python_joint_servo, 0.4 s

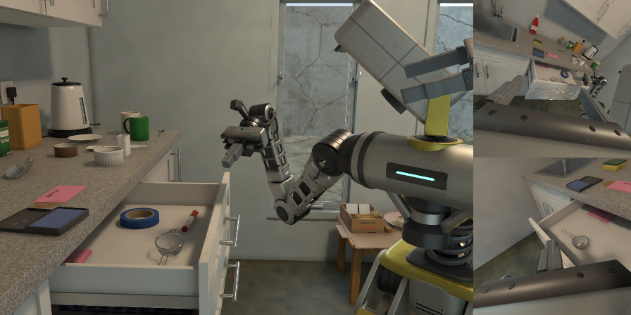R joints -21 37 97 135 -70 104 -10, 220 -420 366, 85 27 -46, 29 -96 -3, 0. L joints 92 43 -23 124 -73 76 40, 297 66 585, 34 -88 -32, -87 -42 24, 110. Torso joints 262. Camera 896 352 613, -66 -72 -22, -74 67 1
right.servo_j([-0.367, 0.653, 1.689, 2.351, -1.223, 1.814, -0.180])
right.gripper.move(0.000)
left.servo_j([1.598, 0.755, -0.403, 2.167, -1.278, 1.331, 0.699])
left.gripper.move(0.110)
torso.move(0.262)

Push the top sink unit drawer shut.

right.servo_j([-0.699, 0.311, 1.691, 2.377, -1.233, 1.719, -0.583])
left.servo_j([1.600, 0.755, -0.403, 2.166, -1.278, 1.332, 0.699])
